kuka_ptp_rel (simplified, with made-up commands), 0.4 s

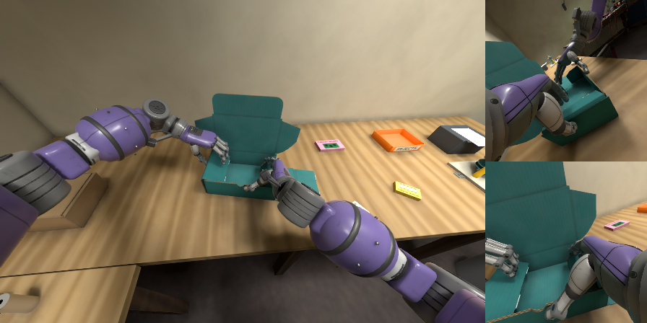R joints 46 34 -48 127 -4 -73 110, 499 -50 65, 42 58 -70, 83 -55 4, 96, tips 19 -22 117, 21 114 120, 4 115 121, -12 116 116. L joints 93 37 -72 67 124 -70 -79, 547 97 76, -3 -27 -96, 10 96 -27, 47, tips 16 -17 124, 21 -79 125, 4 -79 125, -13 -79 121. Torso joints 439. Base. Head 0 46. Camera 163 0 474, 69 0 -72, 0 -100 0

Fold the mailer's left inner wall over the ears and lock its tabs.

R: PTP_REL {A1 0.13, A2 0.37, A3 0.16, A4 -0.05, A5 0.65, A6 0.43, A7 -0.29}
R: SET_thumb({thumb_x -1.7, thumb_y -0.3, thumb_z 0.3})
R: SET_index({index_x -0.3, index_y 3.1, index_z -1.2})
R: SET_middle({middle_x 1.2, middle_y -0.8, middle_z -0.2})
L: GRIP(44.9)
L: SET_thumb({thumb_x -0.1, thumb_y 3.5, thumb_z 0.2})
